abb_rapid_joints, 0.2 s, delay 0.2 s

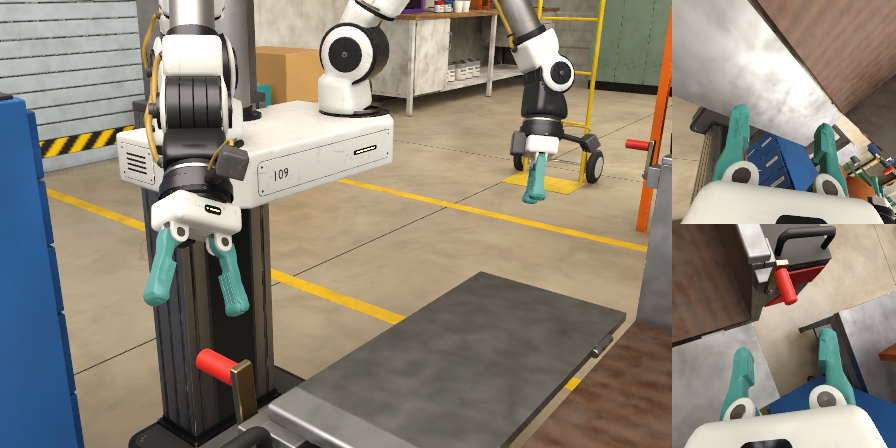R joints 31 15 -8 137 2 -12 -39, 373 -436 362, 48 -43 -76, -13 -90 42, 72. L joints 20 26 -1 125 39 36 -24, 394 230 308, 12 -35 -93, 48 -80 36, 72. Torso joints 534. Camera 823 -780 627, -61 72 -33, 77 64 0
T_ROB_R: MoveAbsJ [30.8,14.8,-8.1,137.3,2.1,-12.3,-39.2], vmax, fine, tool0;
T_ROB_R: g_MoveTo 72.0;
T_ROB_L: MoveAbsJ [20.3,25.9,-0.7,125.1,39.3,36.0,-24.3], vmax, fine, tool0;
T_ROB_L: g_MoveTo 72.0;
Set_torso [534.3];

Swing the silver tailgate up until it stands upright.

T_ROB_R: MoveAbsJ [30.8,22.6,-8.9,140.9,0.5,-40.4,-39.7], vmax, fine, tool0;
T_ROB_L: MoveAbsJ [43.0,37.6,2.4,126.3,55.4,34.6,-49.9], vmax, fine, tool0;
